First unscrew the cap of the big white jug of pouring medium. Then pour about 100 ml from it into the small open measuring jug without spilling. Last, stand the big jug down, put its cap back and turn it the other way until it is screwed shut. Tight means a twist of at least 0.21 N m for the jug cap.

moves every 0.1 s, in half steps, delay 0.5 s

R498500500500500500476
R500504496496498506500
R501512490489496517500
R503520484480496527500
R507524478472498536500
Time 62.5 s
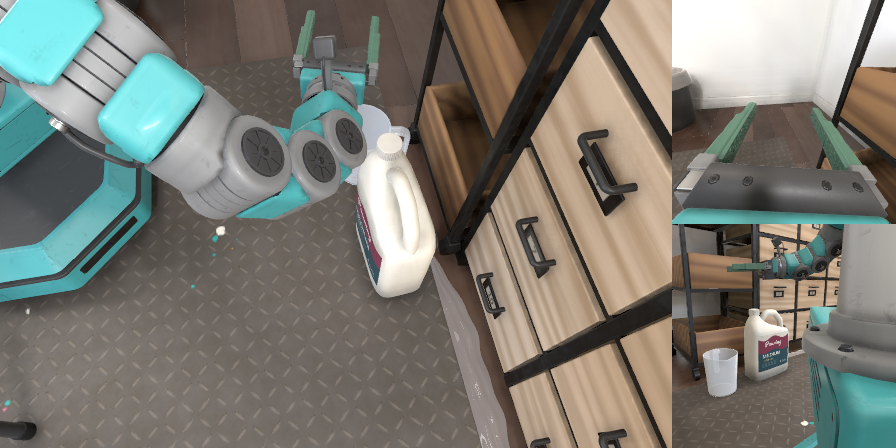C563 R500620392510507599599503490080e452572319

R506526476468498538500
R506528474468500538500
R506528474466504536500
R508528473464506532500
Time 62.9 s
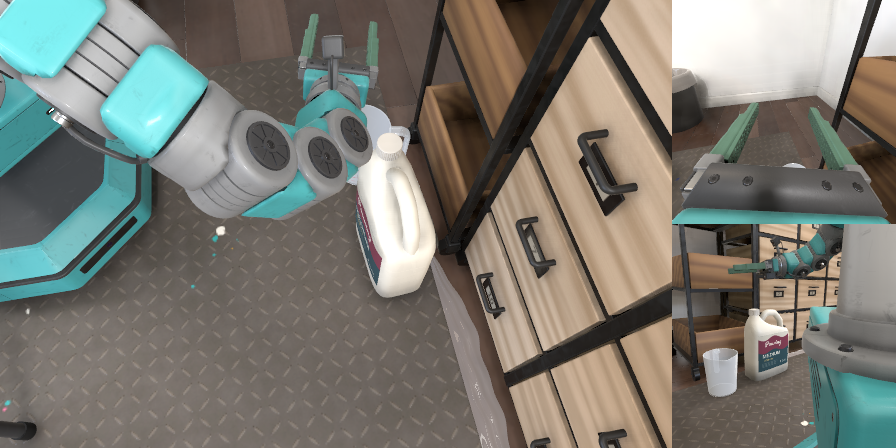C563 R500622390506513599599512492068e453570319

R508528471464506530500
R508528473464508528500
R508526473462510526500
R510526473461510523500
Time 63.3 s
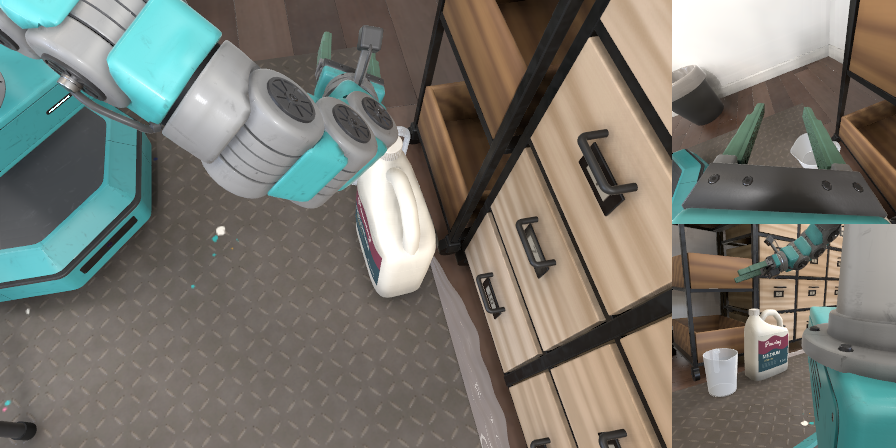C563 R502627385499537593592537487056e457563322

R512526473461512519500
R512526475461514517500
R514524475461514515500
R516522475461514511500
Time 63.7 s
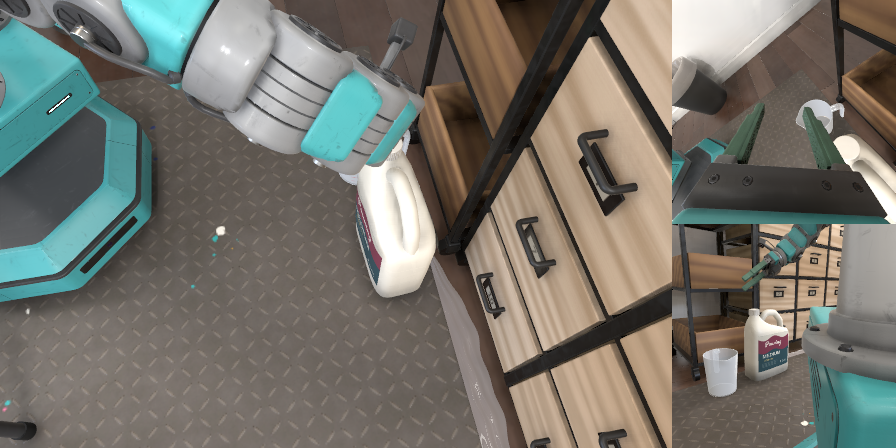C563 R504633379492559580581551470056e460558327

R517522477460514507500
R515524477460514505500
R519522477460514501500
R521520479460516497500
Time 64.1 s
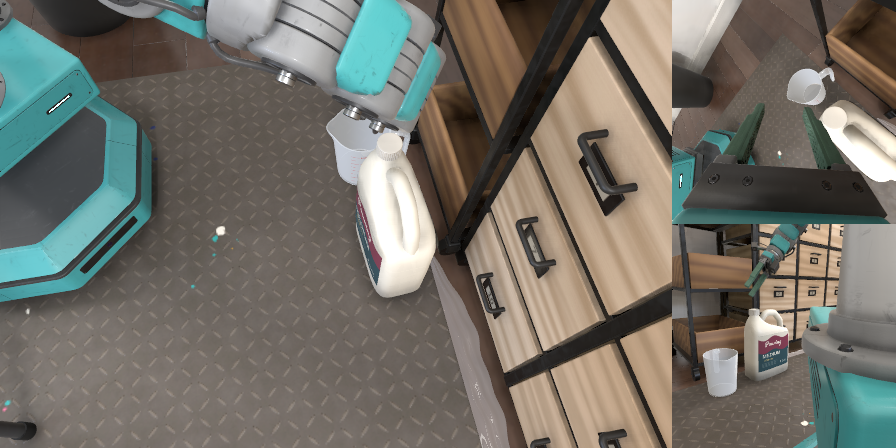C563 R508639372487581558568550446056e464553337

R521518481461516492500
R523518483463514490500
R521514483467514490500
R515510487473512490500
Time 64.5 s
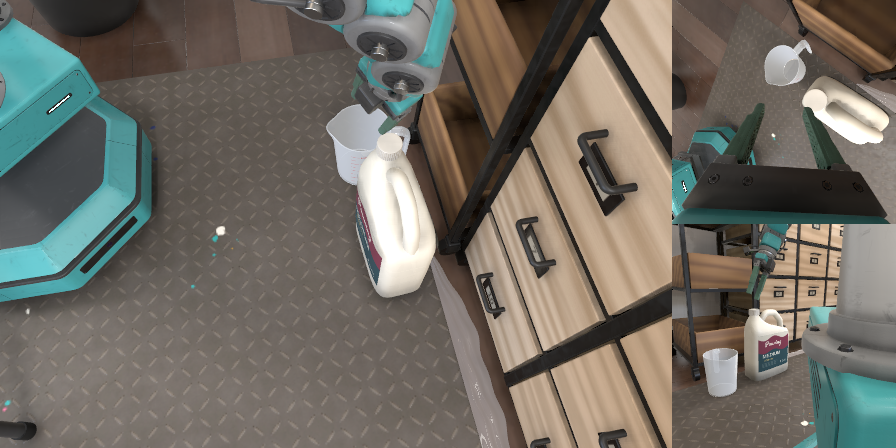C563 R511644368488592537560536429056e465551345

R510506493483506491500
R504502498492502497500
hold
hold
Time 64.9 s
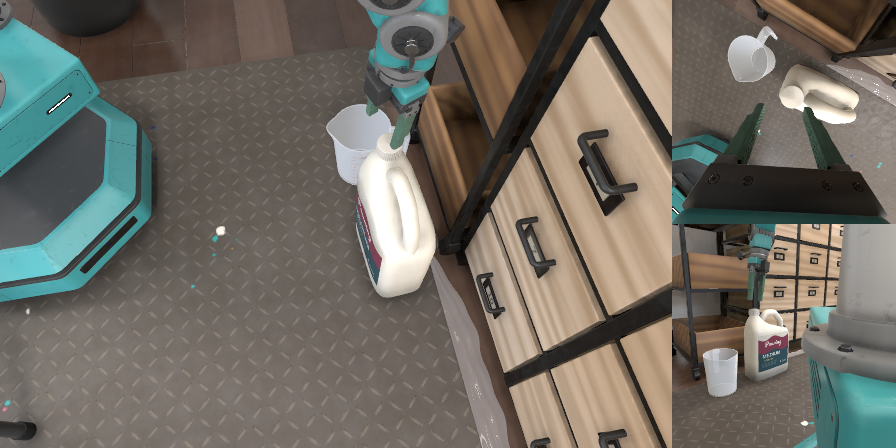C563 R516648364495599511552511415056e465550357

hold
hold
R500514502
R500528506
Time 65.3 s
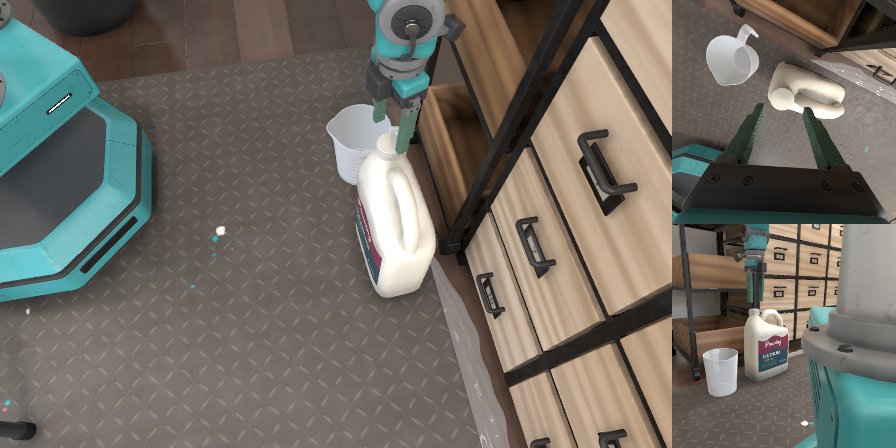C563 R518649362500600500548500413056e464550363

R500534506
R502532506
R502530504
R500526500
R500518498
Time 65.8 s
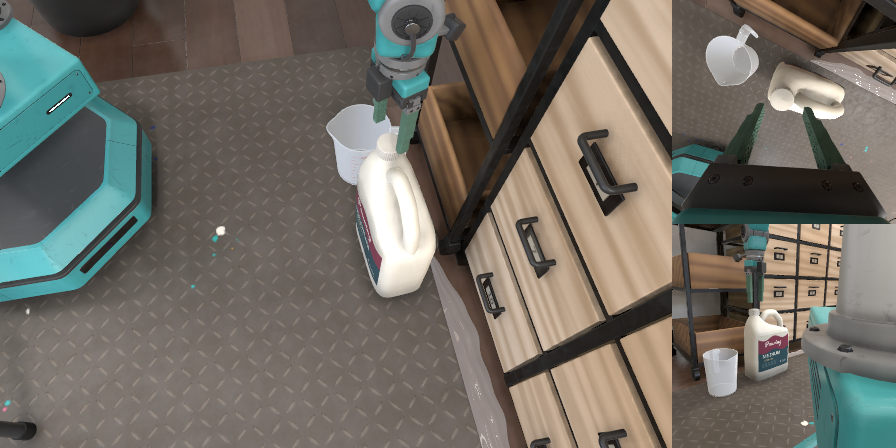C563 R518650362500600500549500413056e465551363

R500512500
R498506500
hold
hold
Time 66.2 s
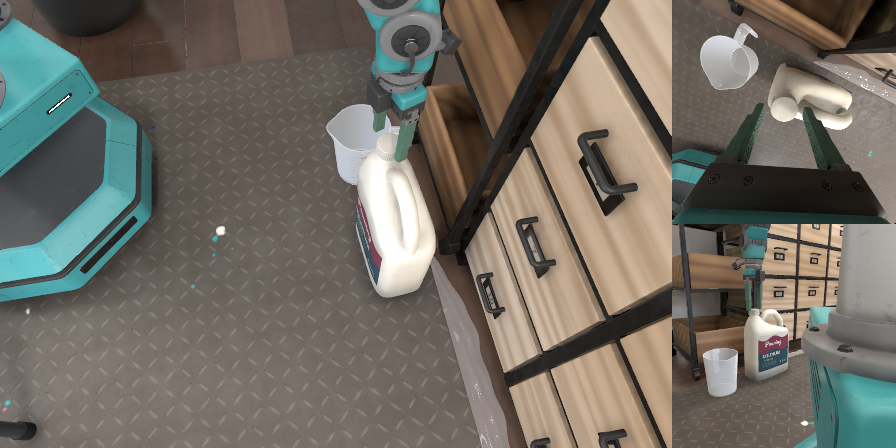C563 R519657364500600500549500413056e466556364

hold
R500502500500500500460
R500502500500500500460
R498500500500500500460
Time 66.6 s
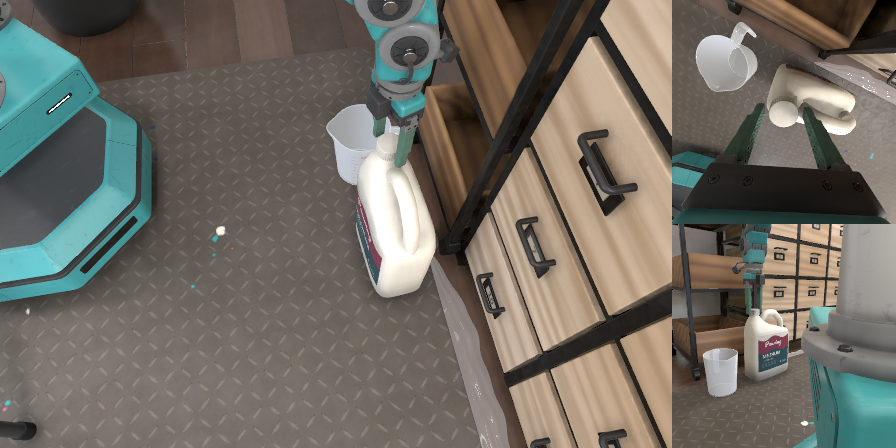C563 R519660364500600500549500413056e467558364

hold
R500500500500500498460
R500500500500500498490
R500500500500500500490
R500500500500500500490
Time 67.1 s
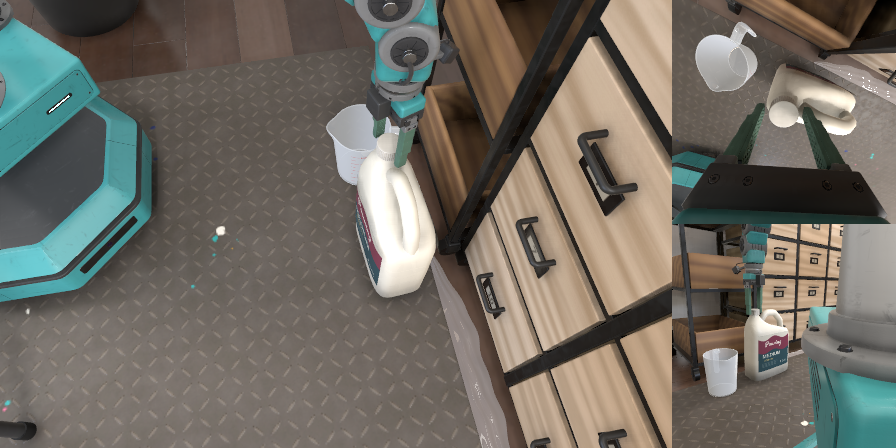C563 R519660364500600500549500413051e467558364

R500504500
R500508498502500500500
R500514498504498500500
R498516498504494500500
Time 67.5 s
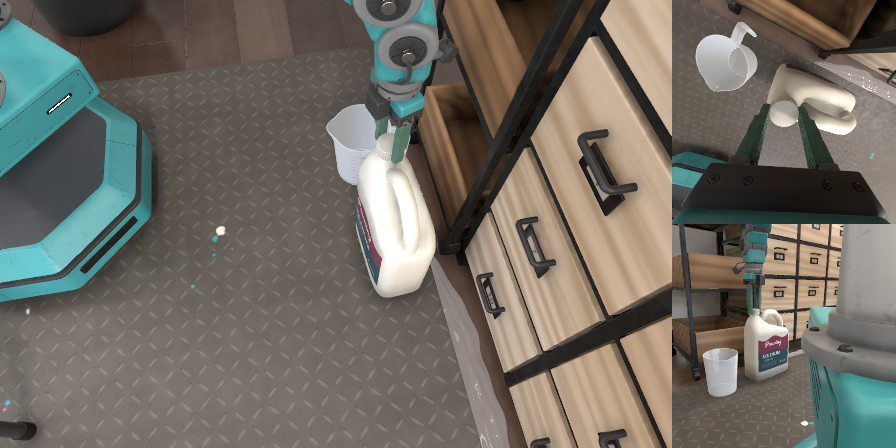C563 R519660364500600500549500413040e467557364

R498518498504486500500
R498518498502476500500
R498518498502468500500
R498516498502460500500
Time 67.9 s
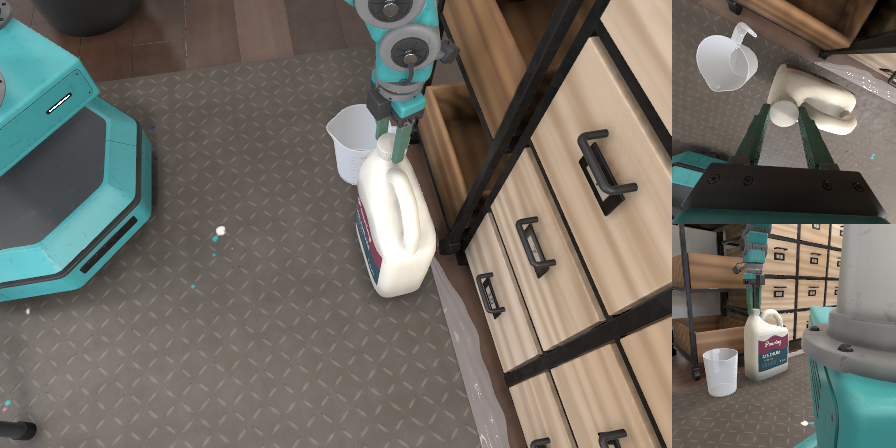C563 R519660364500600501549501413040e467558363

R498516498502454500500
R498516498502448500500
R498516498500436500500
R498516498500424500500
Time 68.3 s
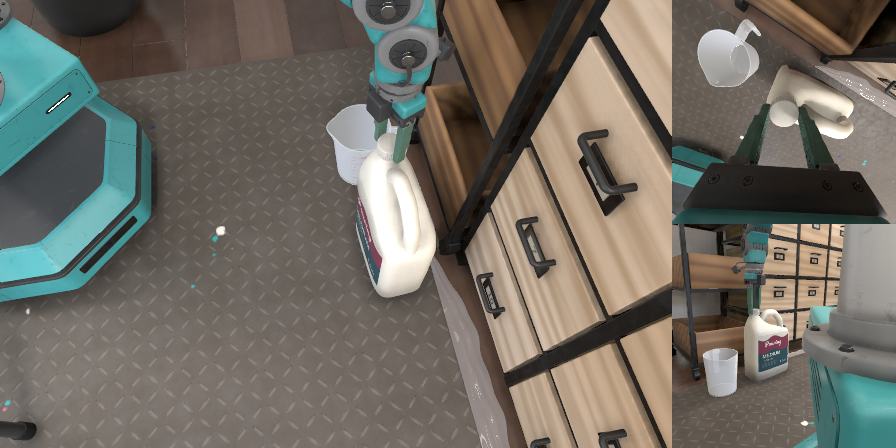C563 R519660364500600501558501419040e467558363

R498514498500412498500
R498512498500400498500
R498512498498392498500
R498510498498390496500
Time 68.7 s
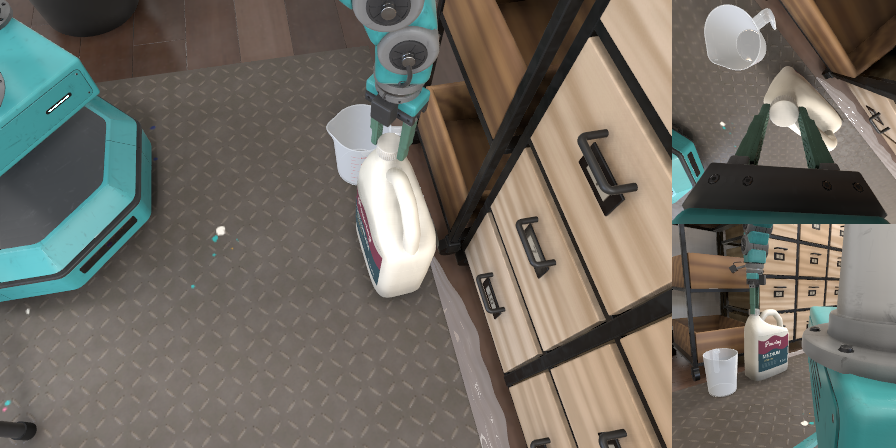C563 R519660364500600502582501443040e467558362

R498508498500390498500e491516491
R498508498498390498500e487520489
R498506498498388498500
R498506498500388498500
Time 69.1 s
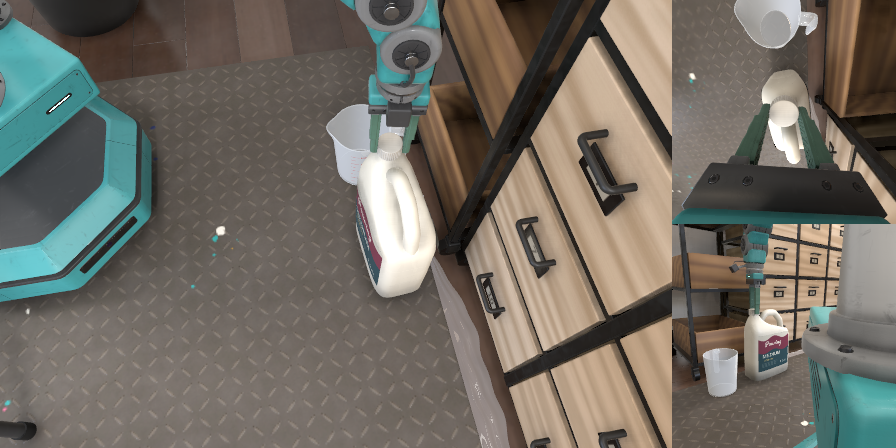C563 R519660363499600501600501508040e467559362

R498506498500390498500
R498508498500390500500
R498508498500388500500
R498506498500388500500e494534474
